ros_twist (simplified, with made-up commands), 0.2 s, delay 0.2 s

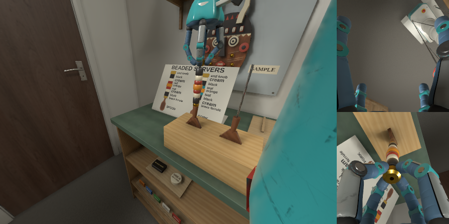R 294 -380 1096, -1 0 -100, 93 37 -1, 17, tips 0 -17 122, 15 0 124, 0 14 123, -16 0 123. L 454 161 1274, 0 0 -100, 0 -100 0, 126, tips 0 73 123, 73 0 123, 0 -73 123, -73 0 123. Base. Head -49 26. Camera 137 -69 1103, 59 -68 -44, -75 -66 0

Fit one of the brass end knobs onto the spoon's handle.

right_twist: {linear: {x: 0.000, y: 0.001, z: -0.003}, angular: {x: 0.00, y: 0.00, z: 0.00}}
right_gripper: {position: 0.003}
right_thumb: {thumb_x: 0.000, thumb_y: 0.000, thumb_z: 0.000}
right_index: {index_x: 0.000, index_y: 0.000, index_z: 0.000}
right_middle: {middle_x: 0.000, middle_y: 0.000, middle_z: 0.000}
right_ring: {ring_x: 0.000, ring_y: 0.000, ring_z: 0.000}
left_twist: {linear: {x: 0.000, y: 0.000, z: 0.000}, angular: {x: 0.00, y: 0.00, z: 0.00}}
left_gripper: {position: 0.126}
left_thumb: {thumb_x: 0.000, thumb_y: 0.000, thumb_z: 0.000}
left_index: {index_x: 0.000, index_y: 0.000, index_z: 0.000}
left_middle: {middle_x: 0.000, middle_y: 0.000, middle_z: 0.000}
left_ring: {ring_x: 0.000, ring_y: 0.000, ring_z: 0.000}
cmd_vel: {linear: {x: 0.000, y: 0.000}, angular: {z: 0.00}}
head: {pan: 0.00, tilt: 0.00}
